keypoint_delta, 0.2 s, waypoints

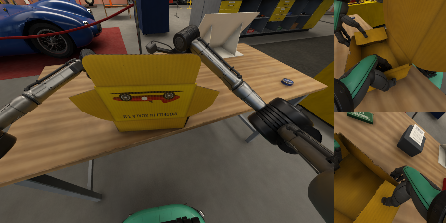R 25 339 412, 2 94 -35, -23 34 91, 65, tips 15 7 125, 21 87 126, 4 87 125, -13 87 122, -27 87 110. L -166 372 299, 0 85 -53, -100 -4 -7, 20, tips 17 -30 123, 21 -63 124, 4 -67 124, -13 -68 122, -28 -67 109. Base. Head -9 35. Camera 1192, 3 76 65, 100 -4 0

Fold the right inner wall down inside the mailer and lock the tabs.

R500502502499501504501498496t500501499i500500500m500500500r500500500l500502499 L501513503516494490483493487t499489497i500503500m500501500r501502499l500502500
